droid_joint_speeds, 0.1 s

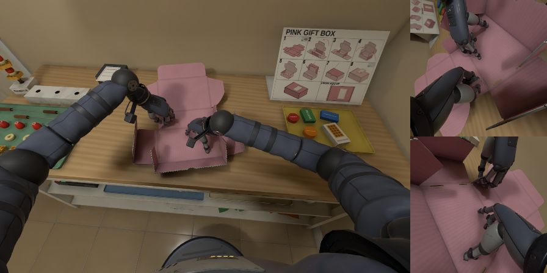R joints 44 29 -65 100 32 -63 32, 527 -38 12, 1 0 -100, 85 53 1, 73, tips 16 -14 122, 26 105 125, 6 43 74, -15 84 121, -21 39 60. L joints 59 26 -62 77 67 -74 -52, 606 115 62, 23 30 -93, -3 95 30, 4, tips 18 -63 115, 22 -74 126, 4 -90 125, -12 -91 121, -27 -92 108. Torso joints 719. Base. Head -8 54. Camera 118 -11 601, 58 -8 -81, -14 -99 0

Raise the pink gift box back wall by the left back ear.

[0.00, 0.00, 0.00, -0.01, 0.00, 0.00, 0.00, 0.28, 0.000, 0.000, 0.000, 0.000, 0.000, 0.000, 0.000, 0.000, 0.000, 0.000, 0.000, 0.000, 0.000, 0.000, 0.000, -0.12, 0.11, -0.02, 0.23, -0.06, 0.03, 0.12, 1.00, 0.000, 0.000, 0.000, 0.000, 0.000, 0.000, 0.000, 0.000, 0.000, 0.000, 0.000, 0.000, 0.000, 0.000, 0.000, 0.000, 0.000, 0.000, 0.00, 0.00, 0.00]
